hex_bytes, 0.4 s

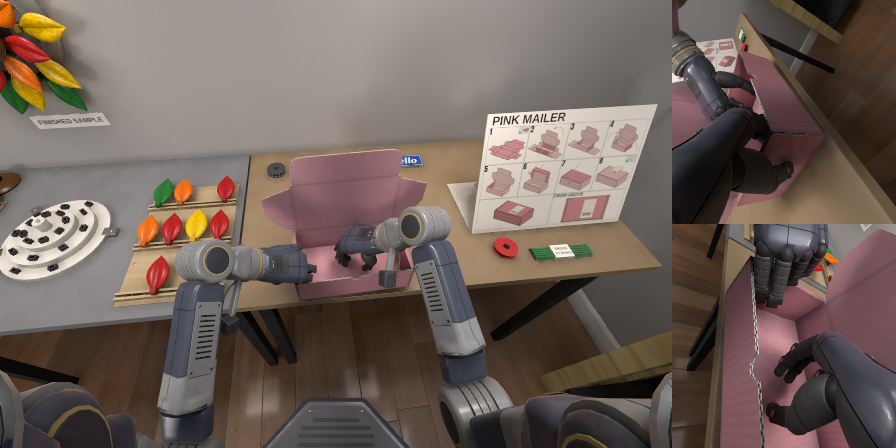R 47 597 345, 3 100 6, -91 0 40, 31, tips 15 24 125, 24 69 125, 6 69 126, -10 40 67, -21 39 60. L -96 587 310, -3 91 42, -100 0 -5, 5, tips 14 -46 123, 23 -67 124, 6 -65 124, -10 -43 55, -22 -42 51. Base. Head 0 52. Camera 1432, 0 79 61, 100 0 0

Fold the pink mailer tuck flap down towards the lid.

7FC93C80781C7FC959AE28008008008008008008008008008008008008008008006CB93C8888C87FF9A6FE9800800800800800800800800800800800800800800800800800800800800
